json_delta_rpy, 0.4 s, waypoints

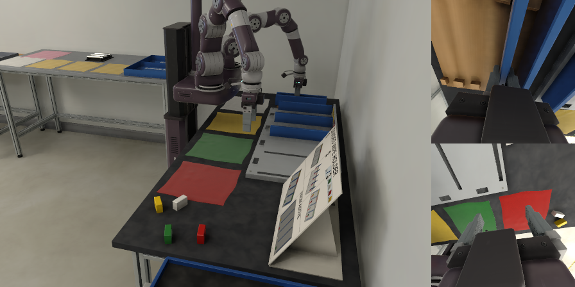R 292 -462 1061, 0 0 -100, 0 -100 0, 94. L 418 406 889, 0 0 -100, 0 -100 0, 18. Base. Camera 495 -1667 1567, -24 87 -44, 96 27 0

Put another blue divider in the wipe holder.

{"right": {"position": {"x": 0.3, "y": 0.3, "z": 0.1}}, "left": {"position": {"x": -0.1, "y": -1.2, "z": 40.9}, "grip": 0.00}, "base": {"forward": 0.1, "left": 0.1, "turn_left": 0.0}}
